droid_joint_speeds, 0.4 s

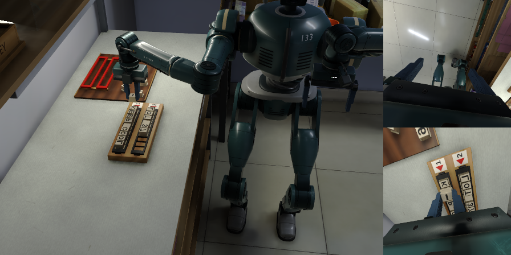R joints 91 -2 82 117 85 97 66, 254 -516 931, 0 -1 -100, 1 100 -1, 24. L joints 123 35 -96 104 -61 97 -111, 398 121 1069, 0 0 -100, 0 -100 0, 110. Torso joints 317. Base. Camera 1467 -58 1790, -77 -16 -62, -19 98 -1

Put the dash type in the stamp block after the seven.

[-0.05, -0.51, 0.02, -0.35, 0.11, 0.03, 0.76, 0.89, 0.00, 0.00, 0.00, 0.00, 0.00, 0.00, 0.00, 0.00, 0.000, 0.000, 0.000, 0.000]
